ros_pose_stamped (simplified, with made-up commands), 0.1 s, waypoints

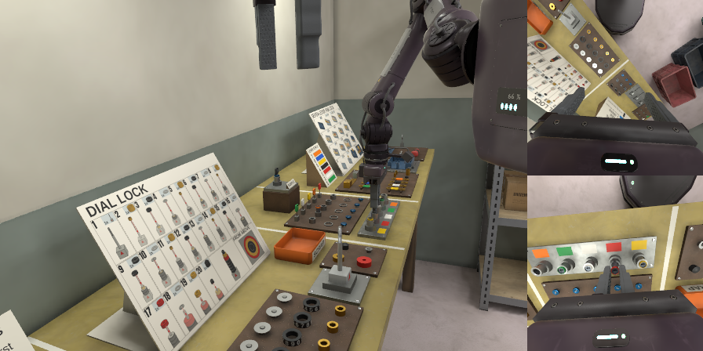R 54 -519 64, 0 0 -100, 69 72 0, 14. L 512 -6 476, 0 0 -100, 0 100 0, 110. Base. Camera 673 413 471, -28 -92 -27, -95 31 -6
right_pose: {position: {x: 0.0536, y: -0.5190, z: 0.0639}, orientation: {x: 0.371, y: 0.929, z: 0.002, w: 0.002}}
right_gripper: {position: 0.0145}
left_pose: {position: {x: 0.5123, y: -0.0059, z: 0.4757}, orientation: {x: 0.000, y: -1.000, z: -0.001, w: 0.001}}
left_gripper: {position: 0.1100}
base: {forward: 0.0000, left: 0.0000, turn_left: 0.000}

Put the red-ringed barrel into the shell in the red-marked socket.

right_pose: {position: {x: 0.0538, y: -0.5190, z: 0.0495}, orientation: {x: 0.371, y: 0.928, z: -0.001, w: 0.001}}
right_gripper: {position: 0.0001}
left_pose: {position: {x: 0.5119, y: -0.0059, z: 0.4755}, orientation: {x: 0.000, y: -1.000, z: 0.000, w: 0.000}}
base: {forward: -0.0001, left: 0.0003, turn_left: -0.001}
